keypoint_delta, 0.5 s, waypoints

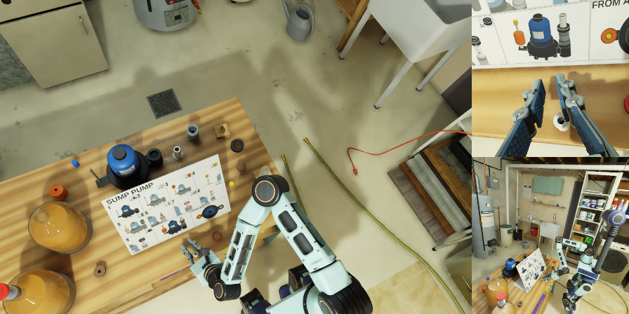R -73 1345 221, -50 65 58, 76 0 65, 19. Base. Camera 1388, 7 91 41, 100 -8 0

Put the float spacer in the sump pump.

R518459481472499476526499523
